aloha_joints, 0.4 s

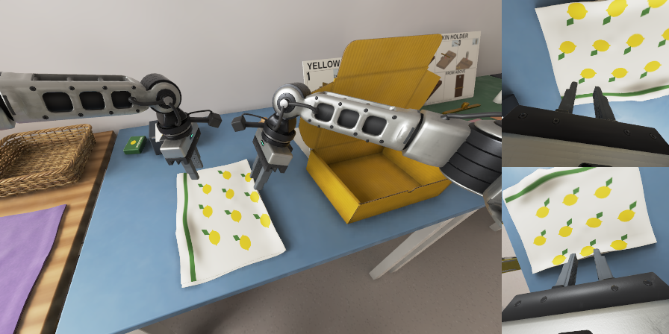R joints 81 19 -85 81 -85 79 -45, 466 7 75, -11 30 -95, 96 28 -2, 31. L joints 98 40 -107 93 -81 71 -41, 492 166 76, 5 -13 -99, -100 2 -5, 30. Torso joints 359. Base. Head 3 43. Camera 123 4 437, 73 4 -68, 5 -100 0
[1.718, 0.697, -1.874, 1.615, -1.421, 1.231, -0.718, 0.28, 1.416, 0.332, -1.477, 1.417, -1.477, 1.374, -0.793, 0.28, 0.359, 0.000, 0.000, 0.000, 0.050, 0.750]

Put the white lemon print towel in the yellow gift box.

[1.715, 1.018, -1.884, 2.003, -1.485, 1.058, -0.325, 0.28, 1.418, 0.316, -1.477, 1.392, -1.480, 1.378, -0.848, 0.28, 0.359, 0.000, 0.000, 0.000, 0.048, 0.750]
